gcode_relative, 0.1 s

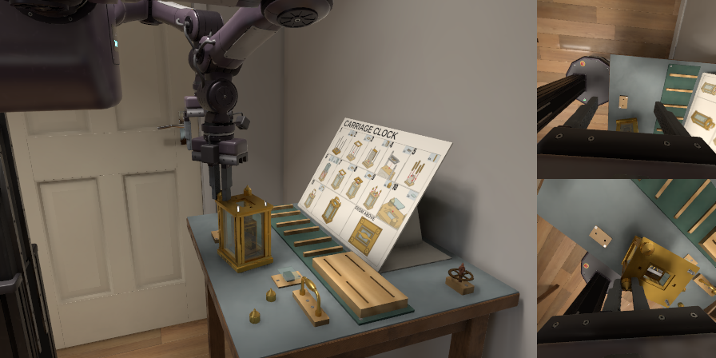R 318 35 149, 0 0 -100, 71 -71 0, 15. L 331 230 222, 0 0 -100, 100 1 0, 91. Base. Camera 168 -739 411, 30 91 -28, 95 -32 0

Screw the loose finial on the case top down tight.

T1 G91 G1 X0.1 Y0.0 Z0.0 A0.1 B0.5 C2.4 S30.5
